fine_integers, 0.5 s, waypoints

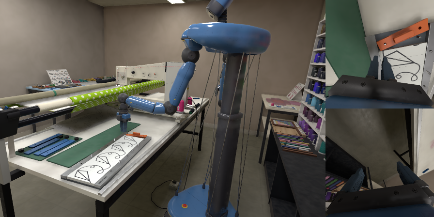R 335 -518 1065, 27 -33 -91, 96 20 21, 94. L 341 553 917, 0 -1 -100, -98 -20 0, 14. Base. Camera -846 1156 1422, 76 -60 -25, -61 -79 5
33540,-51764,106454,17535,20647,-1046,9400,34125,55325,91705,24333,-19773,32,1353,0,0,0

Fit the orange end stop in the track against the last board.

33462,-51961,106380,17542,20646,-1023,9400,34090,55143,91848,24479,-19716,-29,1353,-18,-58,-5
